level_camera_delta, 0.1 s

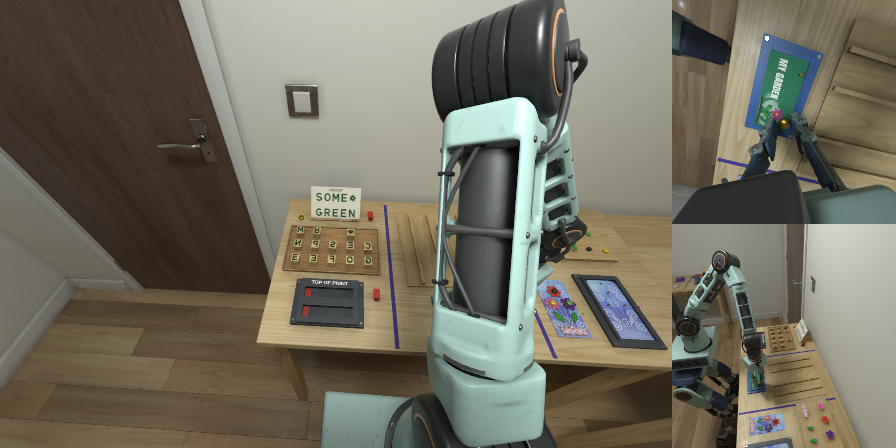R 370 635 320, -1 100 0, -48 0 88, 25. Base. Camera 682, 0 74 67, 100 0 0

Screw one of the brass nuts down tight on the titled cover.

R501500500500470500500 B500500500
